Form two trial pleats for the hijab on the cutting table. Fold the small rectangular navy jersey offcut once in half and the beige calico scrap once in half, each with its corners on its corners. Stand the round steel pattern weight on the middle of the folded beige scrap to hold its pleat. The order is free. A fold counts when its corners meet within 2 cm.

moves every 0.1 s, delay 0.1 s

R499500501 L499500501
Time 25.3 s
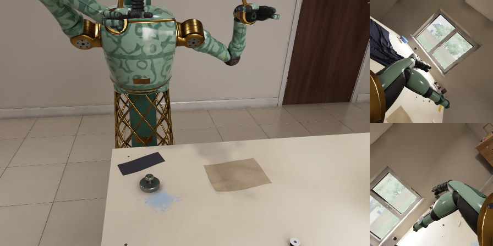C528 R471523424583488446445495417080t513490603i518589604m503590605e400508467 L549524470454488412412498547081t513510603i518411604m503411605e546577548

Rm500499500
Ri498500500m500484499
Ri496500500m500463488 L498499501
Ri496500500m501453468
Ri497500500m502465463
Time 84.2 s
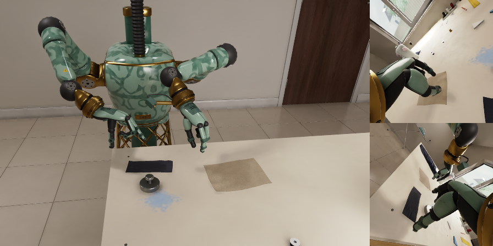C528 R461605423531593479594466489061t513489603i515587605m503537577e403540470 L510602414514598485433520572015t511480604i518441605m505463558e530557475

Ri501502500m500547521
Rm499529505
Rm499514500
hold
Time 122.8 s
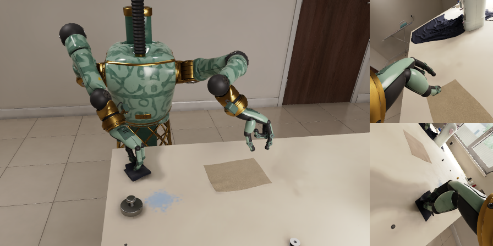C528 R467620416503600497578496438000t515534604i518545604m503546605e421543466 L551603418513594470404505473015t511480604i518441605m505463558e540563479

hold
R499500501500500501500
hold
hold
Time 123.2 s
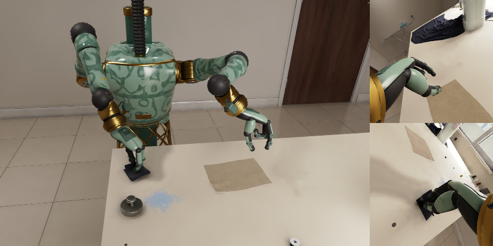C528 R466620416500600499578500437000t515534604i518545604m503546605e426542467 L551603418513594470404505473015t511480604i518441605m505463558e540563478

Rt499495500
Rt499493501
Rt499490502
Rt499490501
Rt499490501i500498499
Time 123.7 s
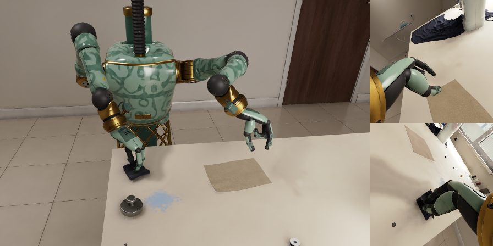C528 R467620416500600499578500437003t514528605i518541603m503546605e426542467 L551603418513594470404505474015t511480604i518441605m505463558e540563478

Rt499490501
Rt499490500i500499499
Rt499491500i500499499
Rt499492499
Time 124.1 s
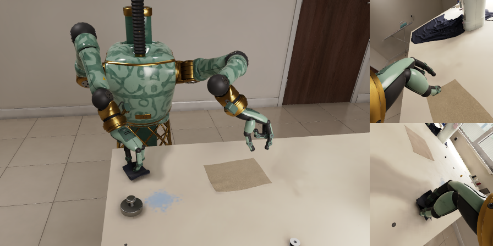C528 R466620416500600499578500437015t513514606i517539602m503546605e426542467 L551603418513594470404505474015t511480604i518441605m505463558e540563478

Rt499492499i500499499
Rt499492499i500499499
Ri500499499
Ri500499499
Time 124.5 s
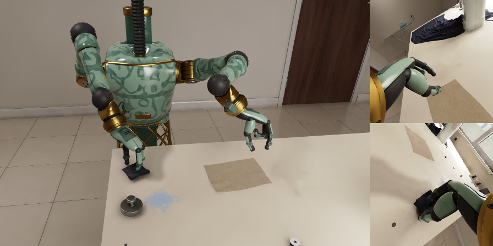C528 R467620416500600499578500437024t512505605i517538600m503546605e426542467 L551603418513594470404505474015t511480604i518441605m505463558e540563478

Ri500499499 Lt500503501i500496501m500501503
Lt500512502i500489502m499500518
Lt501519502i500477501m498479541
Lt502526499i500477499m498457543
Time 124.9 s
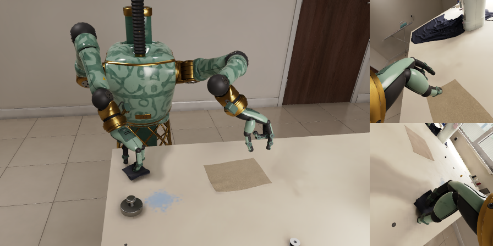C528 R467620416500600499578500437025t511503605i517536599m503546605e426542467 L551603418513594470404505474032t511491606i518429607m504463578e540563478

Lm499449527
Lt501512497i500491497m500465508
Lm500483500
hold
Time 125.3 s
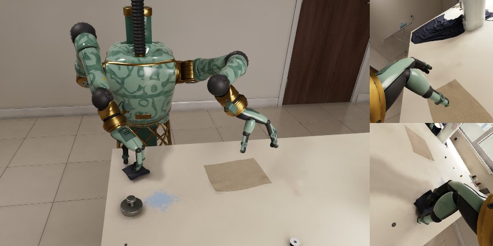C528 R467620416500600499578500437025t511503605i517536599m503546605e426542467 L551603418513594470404505474081t513509603i518414605m503413606e540563478

Rt500501500 Li500497499
hold
Re511502502 Lm500499500
Re517502504
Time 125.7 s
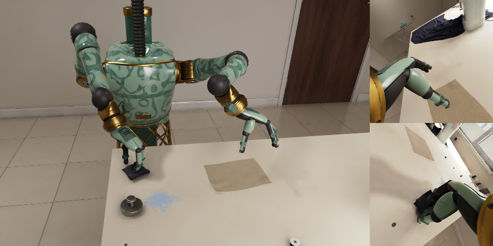C528 R466620416500600500578500437025t511504605i517536599m503546605e427542468 L551603418513594470404505474081t513510603i518412605m503411606e540563478

R499499501500500500500e518503505
Re518504505 Lt500493502i500504501m500503500
R499495501 L499500501t500484502i500512501m500512500
R498489501 L498501501501500500500t500484501i500511500
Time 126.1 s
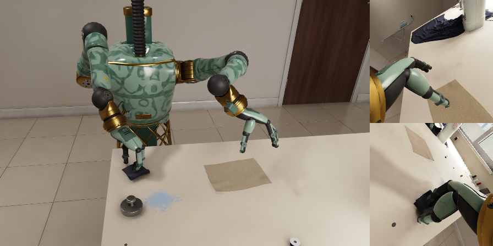C528 R467619416500600500578500438025t511504605i517536599m503546605e434542471 L551603418513594470404505473075t513504605i518417606m503415606e540563478

R492483502499502499500e496494506 L498502501502500500500i500508499m500511500
R484478502498504499500e489490509 L499503501502500500500t500492499i500508499m500511499
R472475502497507498500e483485513 L499503501502499500500t500488500i500511500m500512500
R461474504495511496500 L499504501502499500500t500487500i500512500m500512500
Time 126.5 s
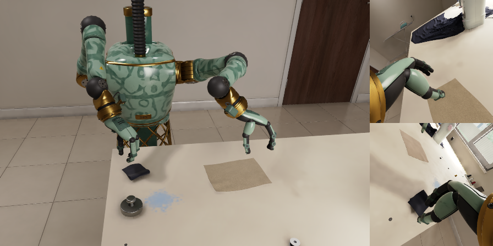C528 R460610417502600497574496433025t511504605i517536599m503546605e428537476 L551605418513595473404505473047t513490605i518430605m503430605e539564477

R455477505493514496500 L499504501503500500500t500489500i500512500m500512500
R454481505493515496500 L499503501t500499500i500502500m500501500
R458486505494514496500 L499503501502500500500t500493498i500506499m500503499
R464493506496512497500e493495514 L500503501t500499500i500502500m500502500
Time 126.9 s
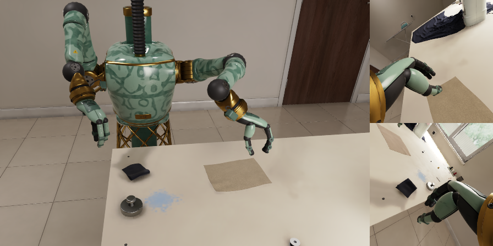C528 R441600418507599485557484420025t511504605i517536599m503546605e413530486 L551606418513596476404506473030t513481604i518439605m503438605e538564476

R467495505496512498500e537500513 L500502501502500501500t500493498i500506499m500505499
R465490504493513497500e549504509 L500503501502500501500t500501500i500501500m500502500
R460487504491515496500e531505504 L501504501502500500500t500497500i500502500m500501500
R460490505493514496500e511503500 L499504501502500500500t501491498i500506499m500503499
